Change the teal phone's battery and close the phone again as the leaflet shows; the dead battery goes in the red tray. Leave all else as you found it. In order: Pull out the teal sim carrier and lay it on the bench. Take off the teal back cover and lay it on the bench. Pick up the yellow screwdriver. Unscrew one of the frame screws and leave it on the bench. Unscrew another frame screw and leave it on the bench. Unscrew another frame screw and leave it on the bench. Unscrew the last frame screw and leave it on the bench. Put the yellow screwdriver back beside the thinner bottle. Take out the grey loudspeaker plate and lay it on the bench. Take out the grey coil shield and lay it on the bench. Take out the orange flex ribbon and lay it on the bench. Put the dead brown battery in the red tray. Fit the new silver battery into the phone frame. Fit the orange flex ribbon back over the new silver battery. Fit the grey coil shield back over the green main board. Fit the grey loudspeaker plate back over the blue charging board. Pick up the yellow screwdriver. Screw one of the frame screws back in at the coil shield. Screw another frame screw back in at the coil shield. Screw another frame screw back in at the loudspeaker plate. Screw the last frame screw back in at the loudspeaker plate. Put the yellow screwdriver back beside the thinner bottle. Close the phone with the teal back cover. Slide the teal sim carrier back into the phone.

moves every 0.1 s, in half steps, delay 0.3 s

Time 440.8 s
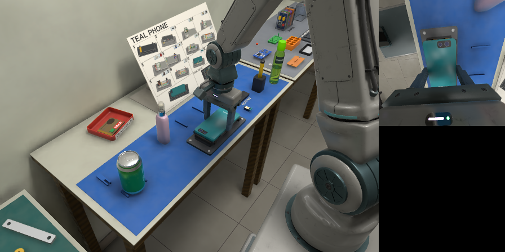C541 R527649419500600500422500562079e554519375

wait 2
R500494500
R500488500
R500484500
R501486502
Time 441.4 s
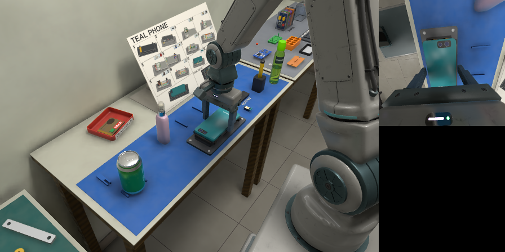C541 R527649419500600500422500562079e555519374

hold
hold
hold
R500500500500500500460
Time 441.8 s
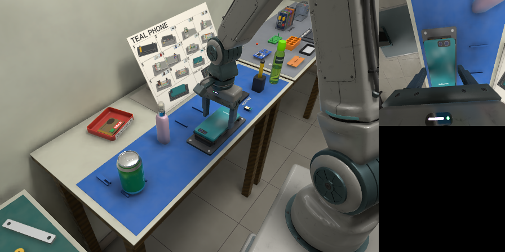C541 R527646419500600501422500562079e556518373

R500500500500500500460
R500500500500500500460
R500500500500500500461
hold
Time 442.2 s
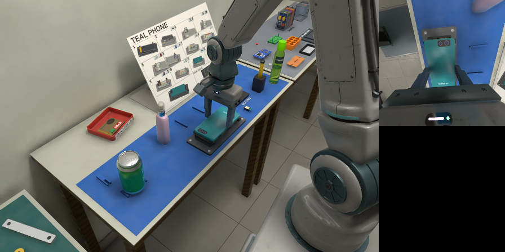C541 R527646419500600501422500562039e556518373

hold
R500504500
R500510500
R500516500
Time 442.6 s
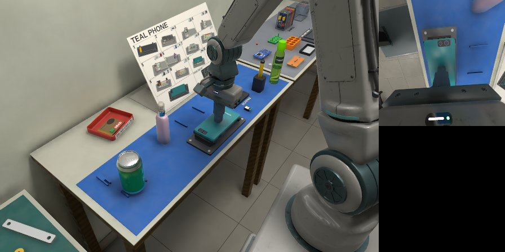C541 R527646419500600501422500562000e556518373

R500520500
R500526500
R500532500
R500534500
